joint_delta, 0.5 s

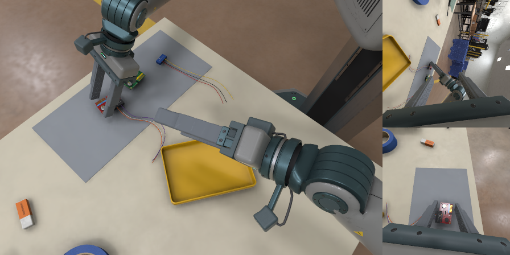R joints 64 1 -57 75 -139 87 26, 752 108 34, 39 23 -89, 52 -86 1, 54. L joints 14 65 -3 133 71 -45 120, 580 285 218, 73 -59 -34, 49 10 87, 80. Torso joints 678. Camera 603 511 657, -9 -44 -89, -99 14 3

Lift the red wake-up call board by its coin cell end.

R495495495479494479493500
